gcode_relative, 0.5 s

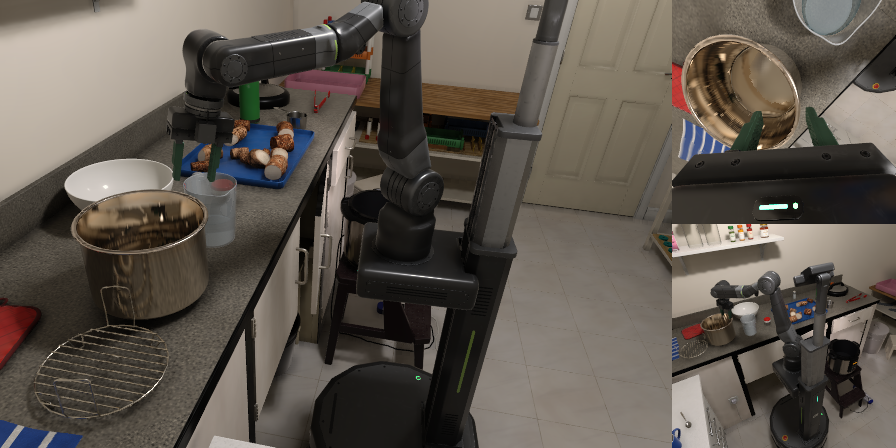R 497 295 1227, 16 11 -98, -81 -55 -20, 55. Base. Camera 154 1137 1640, 7 -86 -50, -99 -11 6

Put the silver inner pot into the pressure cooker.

G91 G1 X-9.6 Y5.8 Z-67.1
